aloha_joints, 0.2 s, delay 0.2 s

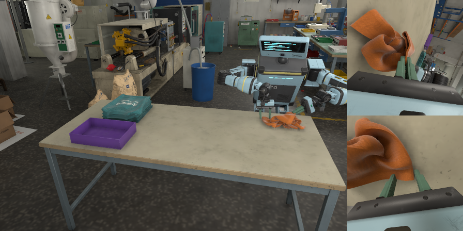R joints 129 34 -97 107 94 -78 73, 494 -109 21, 1 11 -99, -1 -99 -11, 48. L joints 107 52 -78 118 83 -30 87, 537 64 89, 36 -81 -46, 19 -42 89, 4. Torso joints 300. Base. Camera 2164 -304 788, -87 -25 -43, -26 97 -3
[1.865, 0.907, -1.366, 2.053, 1.443, -0.532, 1.523, 0.04, 2.252, 0.601, -1.699, 1.876, 1.643, -1.364, 1.271, 0.44, 0.300, 0.000, 0.000, 0.000]

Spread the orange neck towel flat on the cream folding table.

[1.864, 0.908, -1.366, 2.053, 1.443, -0.531, 1.522, 0.00, 2.241, 0.598, -1.703, 1.875, 1.632, -1.356, 1.274, 0.44, 0.300, 0.000, 0.000, 0.000]
